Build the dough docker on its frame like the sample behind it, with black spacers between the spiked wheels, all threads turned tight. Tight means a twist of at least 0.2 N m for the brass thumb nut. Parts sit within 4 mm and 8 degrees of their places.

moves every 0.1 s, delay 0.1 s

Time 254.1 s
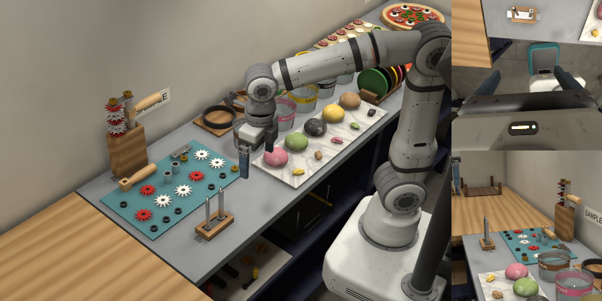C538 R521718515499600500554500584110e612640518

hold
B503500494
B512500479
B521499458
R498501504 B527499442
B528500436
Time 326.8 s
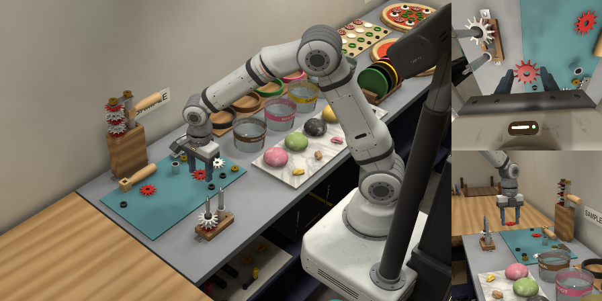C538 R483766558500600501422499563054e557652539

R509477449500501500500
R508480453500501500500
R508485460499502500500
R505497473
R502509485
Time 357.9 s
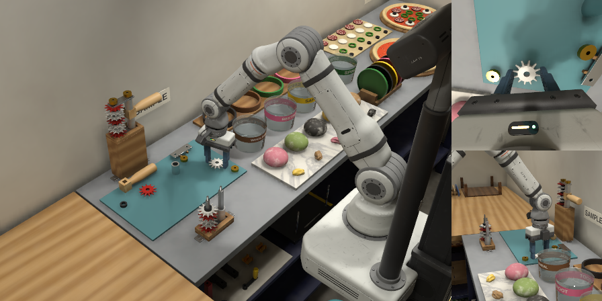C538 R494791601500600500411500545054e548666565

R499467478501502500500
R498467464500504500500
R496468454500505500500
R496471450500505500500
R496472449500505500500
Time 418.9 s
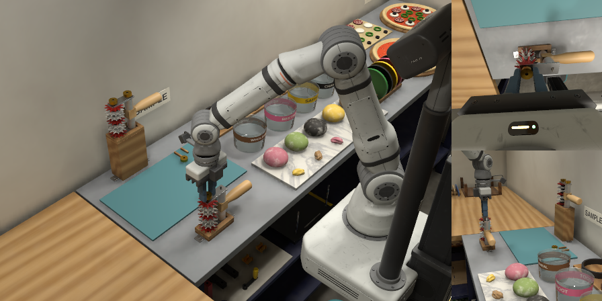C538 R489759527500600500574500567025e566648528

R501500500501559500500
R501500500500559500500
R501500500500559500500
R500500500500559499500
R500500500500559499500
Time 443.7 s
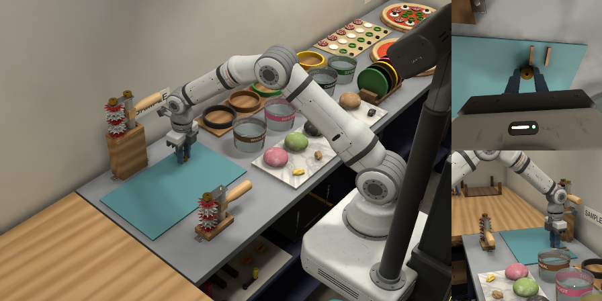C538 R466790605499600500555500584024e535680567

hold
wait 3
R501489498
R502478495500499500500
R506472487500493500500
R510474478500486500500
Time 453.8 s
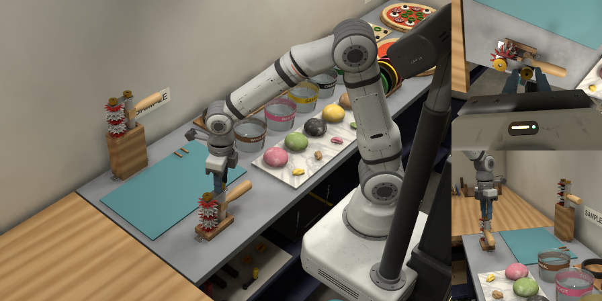C538 R498758537500600500531500595033e573645531

R500500500500441500500
R500500500499441500500
R500500500499441500500
R500500500500441501500
R500500500500441501500
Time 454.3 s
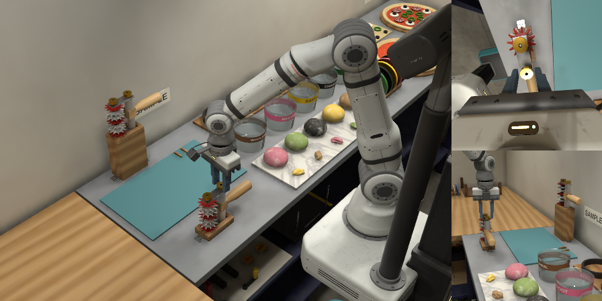C538 R498758537500600500434500575033e573645531

R501499500500441500500
R500500500500441500500
R500500500500441500500
R500500500500441501500
R500499500499441501500
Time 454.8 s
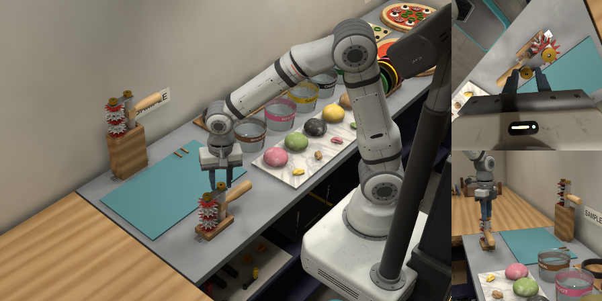C538 R498758537500600500402500481033e573645531

R500500500499441500500
R500500500500449500483
R500500500500487500500
R500500500500530500500
R500500500500554500500
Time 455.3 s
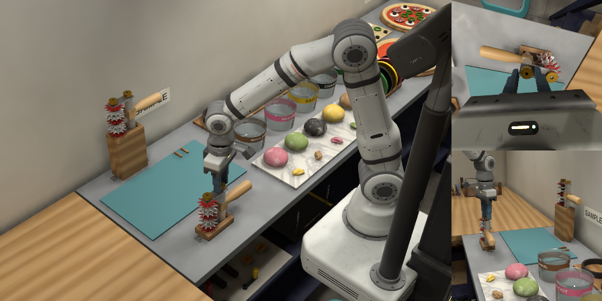C538 R498758537500600500454500411028e573645531

R500500500501559500500
R500500500501559500500
R500500500500559499492
R500500500500559499500
R500500500500559499500
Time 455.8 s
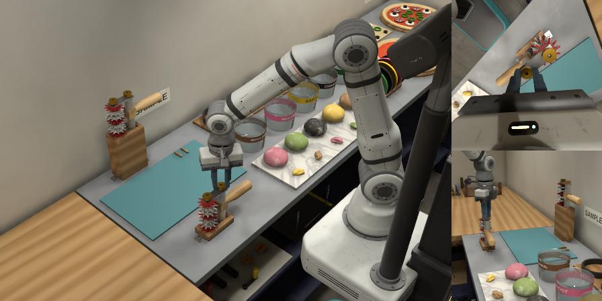C538 R498758537499600500401499490023e573645531

R500500500500559500500
R500500500500559499500
R500500500500559499500
R500500500500560499500
R500500499500560500500
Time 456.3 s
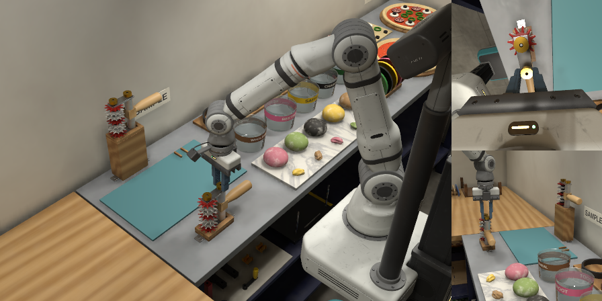C538 R498758538500600500441500580023e573645531

R500500499500559500500
R500500500500559499500
R500500500500559499500
R500500500500559500500
R500500500500559500500
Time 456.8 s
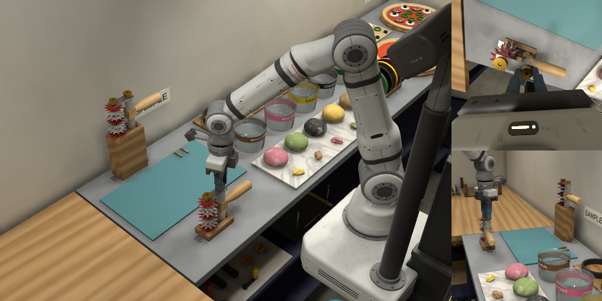C538 R498758537500600500540500592023e573645531

R500500500500559499500
R500500500500559499500
R500500500500559500500
R501500500500559500500
R500500500500559500500
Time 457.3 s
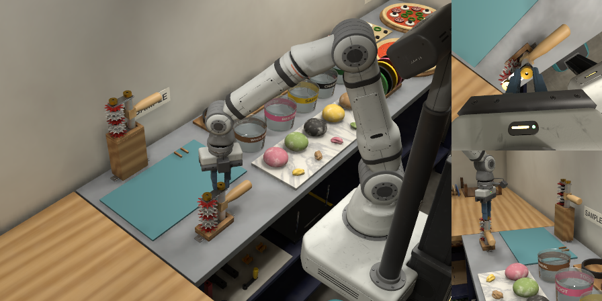C538 R498758537500600500597500523023e573645531

R500500500500559499500
R500500500500559499500
R501500500500559500500
R501500500500559500500
R501500500500556500500
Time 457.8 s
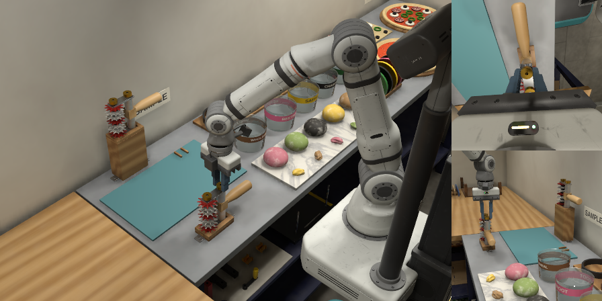C538 R498758537500600500561500421023e573645531

R500500500500536499500
R500500500500515499500
hold
hold
R501500500499477500510
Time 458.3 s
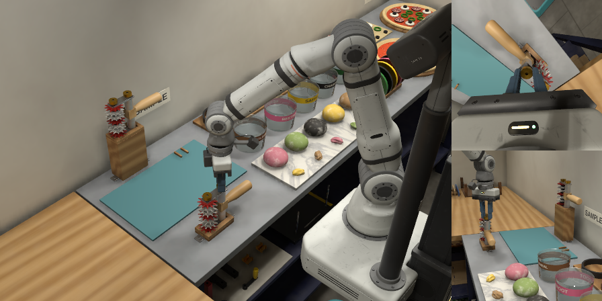C538 R498758537500600500512500401023e573645531

R500500500499454500500
R500500500500442500500
R500500500500441500500
R500500500499440500500
R500500500499440500500
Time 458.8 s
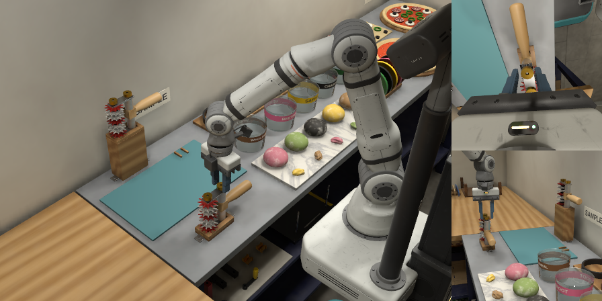C538 R498759537500600500575500433033e573645531

R500500500499441501500
R500500500500441501500
R501500500500441500500
R500500500500441500500
R500500500500441500500
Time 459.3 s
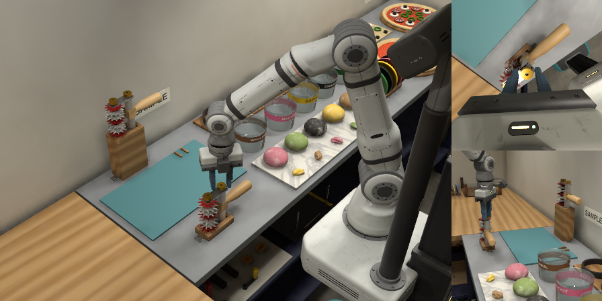C538 R498759537499600500598501521033e573645531

R500499500500441500500
R500499500500441500500
R500500500499441500500
R500500500499441500500
R500500500500441500500
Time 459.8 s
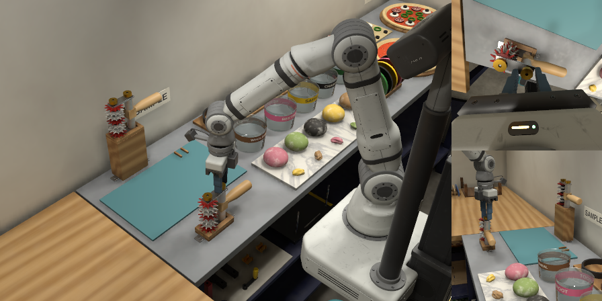C538 R498759537500600500521500598033e573645531

R500500500500441501500
R500500500500441501500
R500500500500441500500
R500500500500440500500
R500500500500440500500
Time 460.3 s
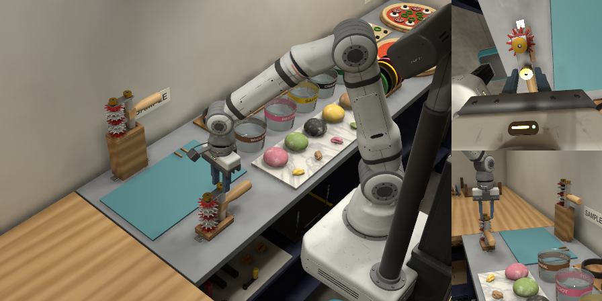C538 R498759537500600500427500568033e573645531

R501499500499441500500
R501499500500441500500
R500500500500441501500
R500500500500441501500
R500500500499441500500
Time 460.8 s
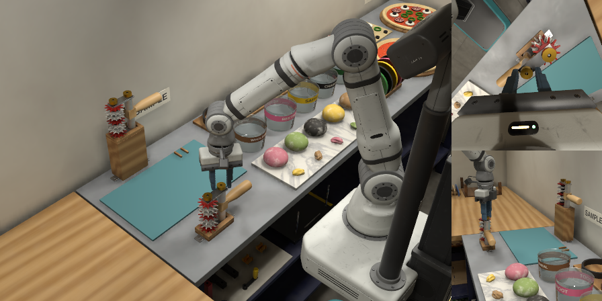C538 R498758537500600500402500480033e573645531

R500500500500441500500
R500500500500449500483
R500500500500487500500
R500500500500529500500
R500500500500554500500
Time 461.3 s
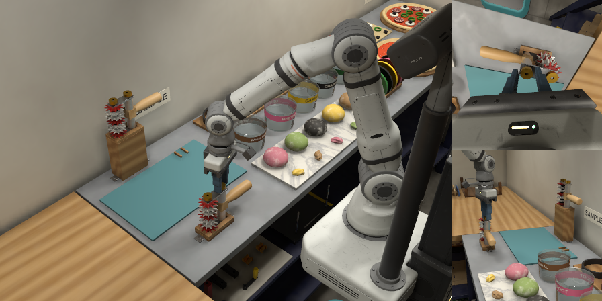C538 R498759537500600500458500409033e573645531

R500500500500559500500
R500500500500559500500
R500500500500559500491
R500500500500559499500
R500500500500559499500
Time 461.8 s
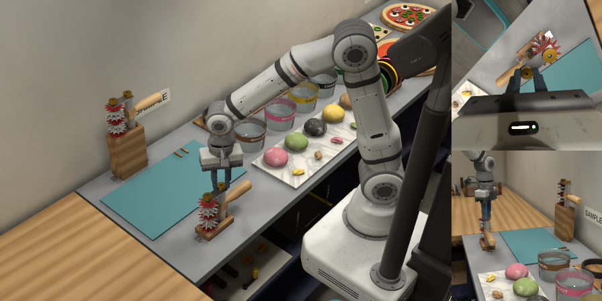C538 R498759538500600500402499478024e573645531

R500500500500559499500
R500500499501559500500
R500500499501559500500
R499500500500559500500
R499500500500560500500
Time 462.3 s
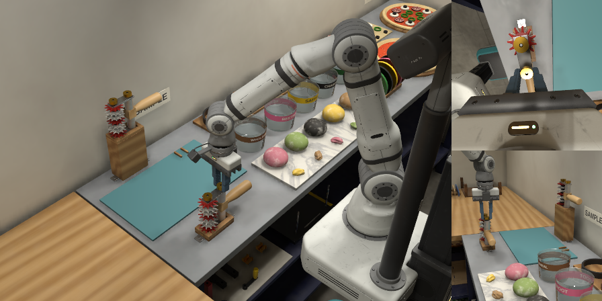C538 R498759537500600500440499580024e573645531

R499500500500560500500
R500500500500559500500
R500500500500559500500
R500500500500559499500
R500500500500559499500
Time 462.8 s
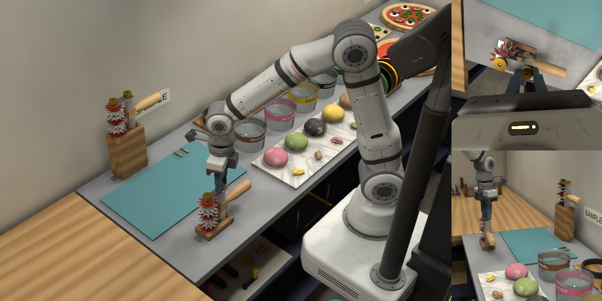C538 R498759537500600500539500592024e573645531

R500500500500559500500
R500500500501559500500
R500500500501559500500
R500500500500559499500
R500500500500559500500
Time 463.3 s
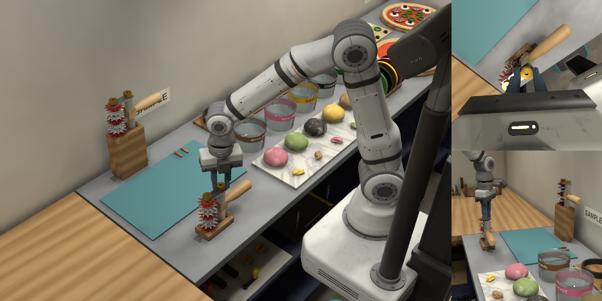C538 R498759537499600500599500513024e573645531

R500500500500559500500
R501500500500559500500
R501500500500559499500
R501500500500559499500
R500500500500556499500
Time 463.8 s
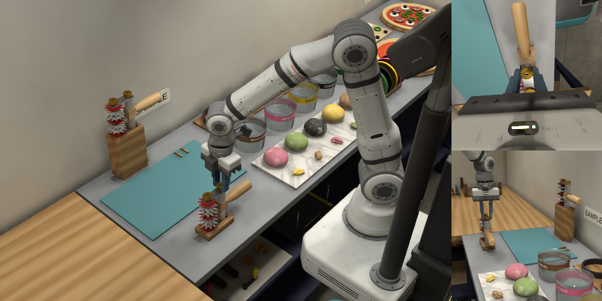C538 R498759537499600500562500421024e573645531

R500500500500536500500
R501500500500515500500
hold
hold
R500500500500477500510
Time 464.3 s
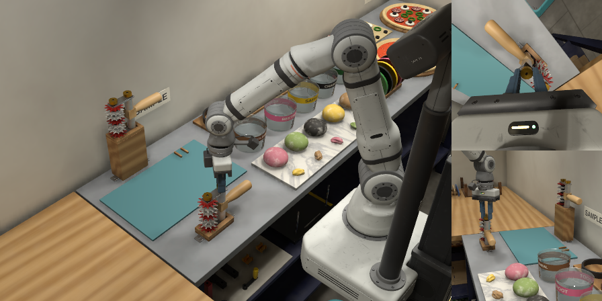C538 R498759537500600500513500401024e573645531

R500500500500454500509
R500500500499442500500
R500500500499441500500
R500500500500441500500
R500500500500441501500
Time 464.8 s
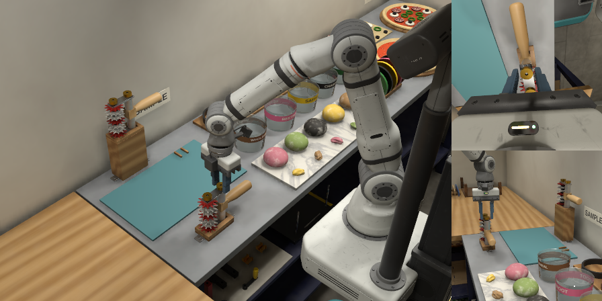C538 R498759537500600500575500434033e572645531

R500500500499441500500
R500499500499441500500
R500500500500441500500
R500500500500441501500
R500500500500441501500
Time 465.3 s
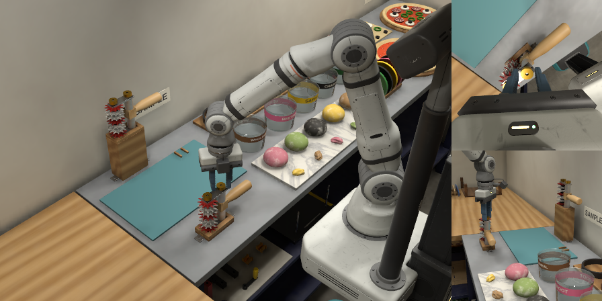C538 R498759537500600500595500531033e572645531

R500499500500441500500
R500500500500441500500
R500500500500441500500
R500500500500441500500
R500499500500441500500
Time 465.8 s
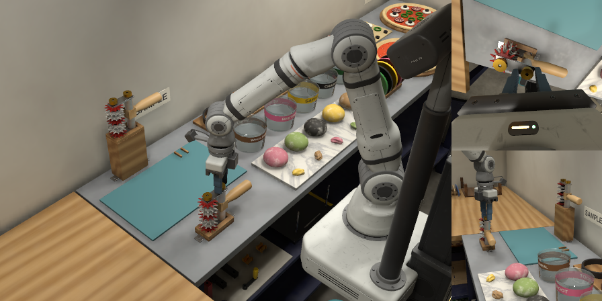C538 R498759537500600500521500598033e572645531

R500500500499441500500
R500500500499441500500
R500500500500441500500
R500499500500441501500
R501500500500441501500
